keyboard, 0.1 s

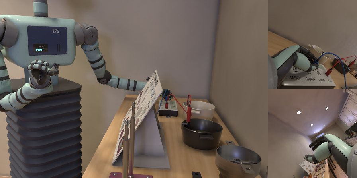R -247 122 742, 81 -14 -57, -55 -52 -65, 26, tips 13 20 104, 18 59 106, 4 59 105. L 202 363 1369, 2 15 -99, -100 5 -1, 10, tips 12 -26 105, 18 -49 105, 3 -48 106. Base. Camera 438, 1 23 97, 100 -4 0

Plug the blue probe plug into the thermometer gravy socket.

L> f1 w1 x10
